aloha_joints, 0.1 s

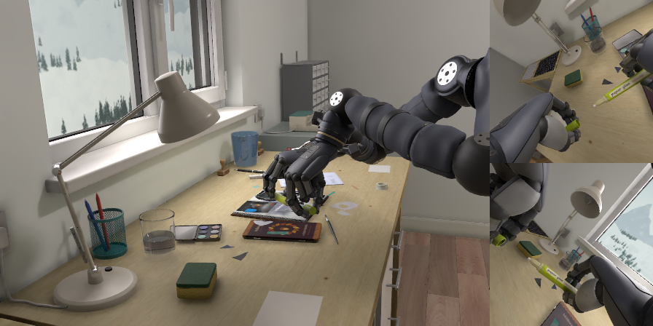R joints 25 46 -34 125 4 -69 55, 566 -228 123, 47 -1 -88, 88 -5 47, 12, tips 15 34 125, 24 60 125, 7 60 126, -10 43 56, -22 42 51. L joints 76 3 -76 85 42 -99 73, 556 -68 138, -9 8 -99, -100 -4 9, 10, tips 15 -32 124, 23 -57 126, 7 -58 125, -10 -43 56, -22 -42 51. Torso joints 606. Camera 925 795 474, -26 -93 -24, -96 28 -4
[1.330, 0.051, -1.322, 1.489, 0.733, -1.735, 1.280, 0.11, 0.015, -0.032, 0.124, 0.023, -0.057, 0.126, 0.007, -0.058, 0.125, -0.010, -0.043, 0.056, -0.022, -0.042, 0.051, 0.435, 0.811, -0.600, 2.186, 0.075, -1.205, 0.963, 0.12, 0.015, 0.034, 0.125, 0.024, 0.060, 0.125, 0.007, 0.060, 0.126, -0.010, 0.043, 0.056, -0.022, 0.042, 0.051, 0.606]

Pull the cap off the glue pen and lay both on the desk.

[1.329, 0.051, -1.323, 1.487, 0.732, -1.727, 1.272, 0.00, 0.017, -0.044, 0.121, 0.022, -0.050, 0.123, 0.006, -0.053, 0.123, -0.010, -0.043, 0.056, -0.022, -0.042, 0.051, 0.445, 0.835, -0.555, 2.123, 0.142, -1.245, 0.967, 0.00, 0.017, 0.048, 0.121, 0.023, 0.054, 0.123, 0.006, 0.054, 0.123, -0.010, 0.042, 0.056, -0.021, 0.041, 0.052, 0.606]
